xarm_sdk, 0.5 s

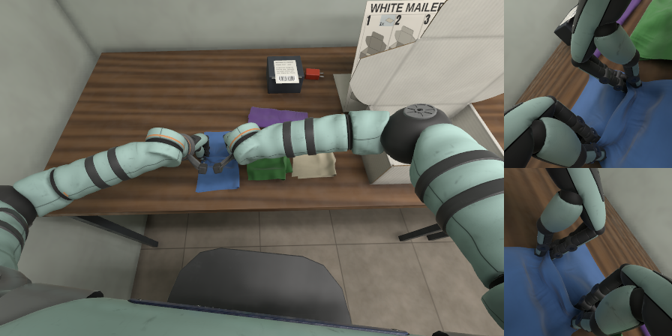R 463 104 13, 0 0 -100, 88 48 0, 0, tips 12 32 105, 18 43 106, 3 43 106. L 451 189 14, 0 0 -100, -98 19 0, 0, tips 13 -31 105, 18 -43 106, 4 -42 106. Base. Head 6 54. Camera 128 9 566, 47 6 -88, 10 -100 -1
right.set_servo_cartesian([463.2, 103.9, 13.4, -179.9, -0.2, 118.6])
right.set_gripper_position(0)
right.move_thumb(12.3, 31.6, 105.3)
right.move_index(18.4, 43.2, 105.9)
right.move_middle(2.6, 43.2, 105.8)
left.set_servo_cartesian([450.5, 189.3, 13.7, 179.8, 0.1, -101.2])
left.set_gripper_position(0)
left.move_thumb(13.4, -31.2, 105.4)
left.move_index(18.4, -42.7, 105.7)
left.move_middle(3.7, -42.1, 105.9)
base.move(0.0, 0.0, 0.0)
head.move(5.6, 54.4)

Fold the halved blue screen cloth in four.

right.set_servo_cartesian([463.2, 101.6, 42.3, -179.8, 0.0, 118.5])
right.move_thumb(18.2, 69.2, 82.9)
right.move_index(14.2, 16.5, 89.9)
right.move_middle(4.5, 28.9, 97.3)
left.set_servo_cartesian([450.2, 190.4, 42.4, 179.6, 0.3, -101.2])
left.move_thumb(17.5, -68.2, 83.6)
left.move_index(14.2, -17.5, 90.9)
left.move_middle(4.5, -28.5, 98.0)
base.move(-0.1, 0.1, 0.0)
